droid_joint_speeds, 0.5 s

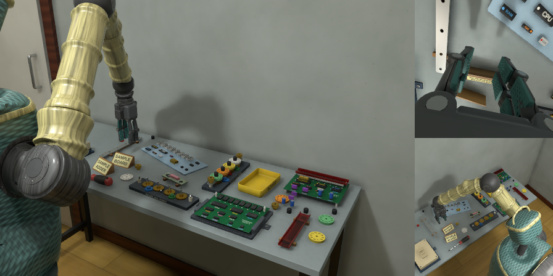R joints 140 -14 23 96 -7 -43 38, 723 93 98, 0 -1 -100, -12 -99 0, 44. Torso joints 547. Base. Camera -483 -908 715, 82 43 -38, 46 -89 0

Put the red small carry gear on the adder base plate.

[-0.38, -0.03, 0.23, -0.68, -0.37, -0.39, 0.31, 0.61, -0.001, 0.000, 0.000, 0.000]
